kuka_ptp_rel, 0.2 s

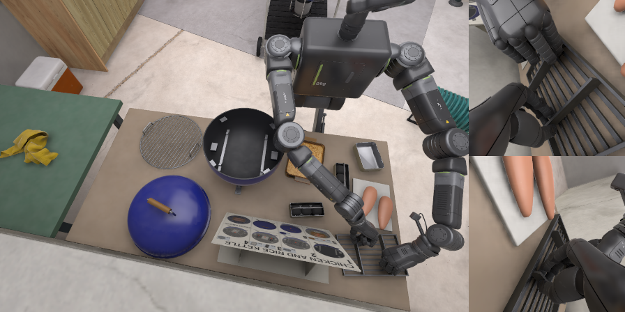R joints 77 -7 -94 43 84 -33 -57, 621 154 26, 53 -4 -85, -7 99 -8, 0, tips 15 38 124, 24 53 125, 6 53 126, -10 40 66, -21 39 59. L joints 75 29 -78 40 108 -49 -95, 693 260 25, 41 16 -90, -17 98 9, 2, tips 16 -37 125, 24 -53 126, 6 -54 126, -10 -40 66, -21 -39 59. Torso joints 245. Base. Camera 781 -273 973, -45 -8 -89, -13 99 -3

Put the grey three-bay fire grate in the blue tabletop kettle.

R: PTP_REL {A1 0.01, A2 0.03, A3 -0.03, A4 0.08, A5 -0.05, A6 0.01, A7 0.09}
R: GRIP(0.0)
R: SET_thumb({thumb_x 2.0, thumb_y 16.7, thumb_z -9.5})
R: SET_index({index_x -1.9, index_y -8.0, index_z -4.0})
R: SET_middle({middle_x -1.2, middle_y -8.2, middle_z -5.3})
R: SET_ring({ring_x 0.0, ring_y 0.0, ring_z -1.4})
R: SET_little({little_x -0.6, little_y -0.2, little_z -1.7})
L: PTP_REL {A1 0.00, A2 0.06, A3 -0.01, A4 0.11, A5 -0.02, A6 0.03, A7 0.06}
L: GRIP(0.1)
L: SET_thumb({thumb_x 2.6, thumb_y -20.9, thumb_z -10.8})
L: SET_index({index_x -2.8, index_y 9.4, index_z -5.2})
L: SET_middle({middle_x -0.5, middle_y 10.2, middle_z -5.9})
L: SET_ring({ring_x 0.0, ring_y 0.8, ring_z -3.2})
L: SET_little({little_x 0.2, little_y 0.0, little_z -2.3})
